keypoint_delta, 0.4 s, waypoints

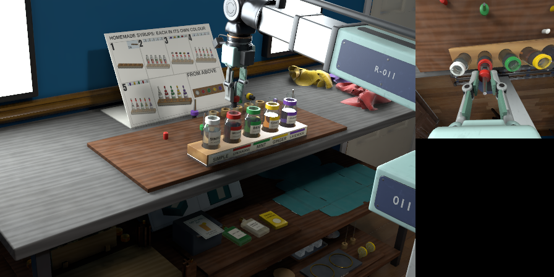R 94 409 1272, 0 100 0, 81 0 58, 24. Base. Camera 588, 2 39 92, 100 -5 0

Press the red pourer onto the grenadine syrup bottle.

R500521500519500513482500487
